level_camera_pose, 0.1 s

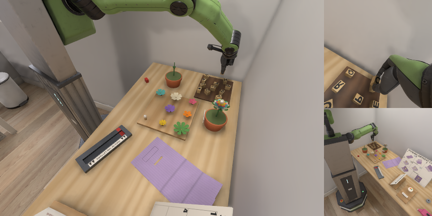R 329 472 706, 7 100 -4, 48 0 87, 11, tips 15 30 124, 15 66 125, 6 45 64, -10 42 58. Base. Camera 565, 0 74 67, 100 1 0
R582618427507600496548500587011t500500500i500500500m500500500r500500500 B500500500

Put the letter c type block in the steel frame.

R582612426508600495549500587000t501507498i501493498
